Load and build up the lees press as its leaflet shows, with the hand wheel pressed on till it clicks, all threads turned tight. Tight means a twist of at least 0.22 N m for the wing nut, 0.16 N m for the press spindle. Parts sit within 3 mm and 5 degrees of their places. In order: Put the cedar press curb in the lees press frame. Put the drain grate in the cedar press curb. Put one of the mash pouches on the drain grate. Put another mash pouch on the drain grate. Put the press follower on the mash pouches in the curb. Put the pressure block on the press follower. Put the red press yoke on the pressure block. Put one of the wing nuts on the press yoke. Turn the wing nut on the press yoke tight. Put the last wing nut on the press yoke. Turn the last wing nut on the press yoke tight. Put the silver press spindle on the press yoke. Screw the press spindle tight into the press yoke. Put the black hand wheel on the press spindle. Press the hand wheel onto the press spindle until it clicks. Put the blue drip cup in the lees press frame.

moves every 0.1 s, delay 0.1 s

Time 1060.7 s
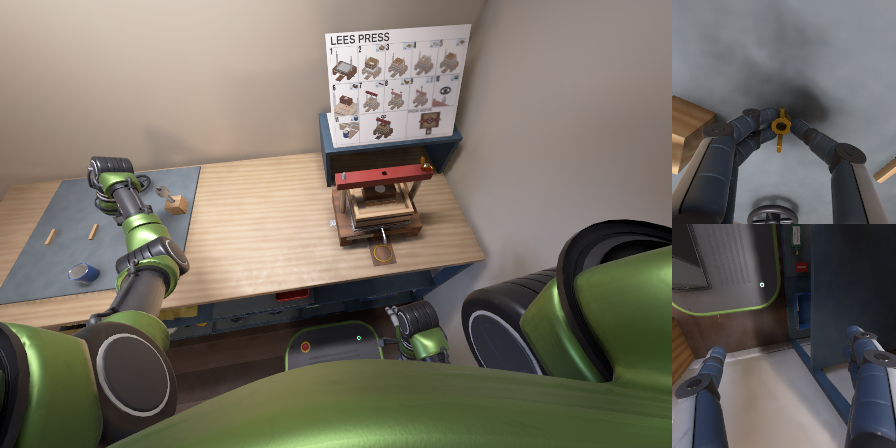C561 R549708262496597524484475596126t500425646i512574647m488574647e571629184 L329677346500600500415500448012t500514645i512485646m488486646e398625288 E491560

R501470499e500474499 L501468499e500474500
R501472499e500474500 L501470499e500474500
R500473499e500474500 L501471499e500474500
R500473499e500475500 L501472499e500474500
R501475499e500475500 L501474499e500474500
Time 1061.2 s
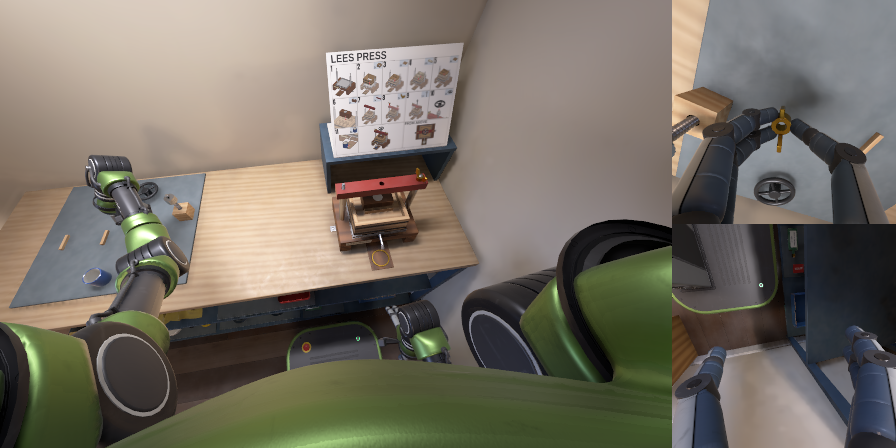C561 R549706262496597524485475596126t500425646i512574647m488574647e571629184 L329676346500600500415500448012t500514645i512485646m488486646e398625288 E491560

R501475499e500475500 L501474499e500474500
R501475499e500475500 L501473499e500474500
R501474500e500475500 L501472499e500474500
R501474499e500475500 L501472499e500474500
R501476499e500475501 L501475499e500474500
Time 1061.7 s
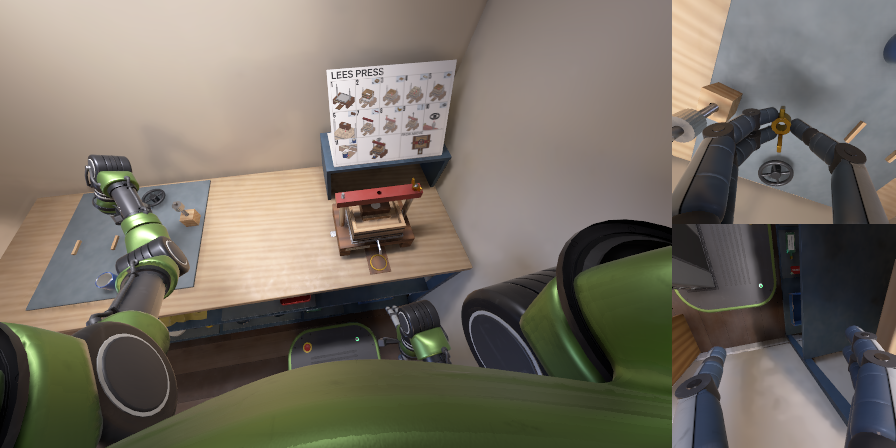C561 R549706262496597524485475596126t500425646i512574647m488574647e571629184 L329675346500600500415500448012t500514645i512485646m488486646e398625288 E491560

R501475499e500475500 L501474499e500474500
R501476499e500475501 L501474499e500474500
R501474500e500475500 L501472499e500474500
R501475499e500475501 L501474499e500474500
R501475499e500475500 L501474499e500474500
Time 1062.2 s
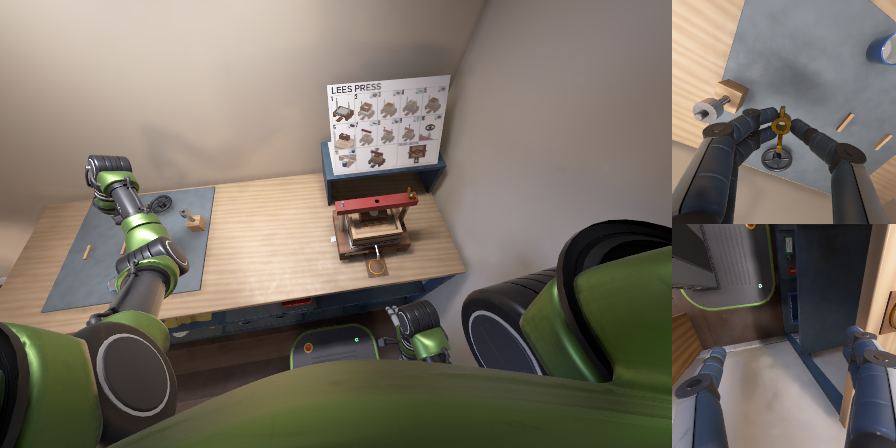C561 R549706262496597524484475596126t500425646i512574647m488574647e571629184 L329676346500600500415500448012t500514645i512485646m488486646e398625288 E491560

R501476499e500475501 L501475499e500474500
R501479499e500476501 L501477500e500474500
R501484500e500480502 L501482500e500478500
R501490500e500488501 L501489499e500486500
L501495499
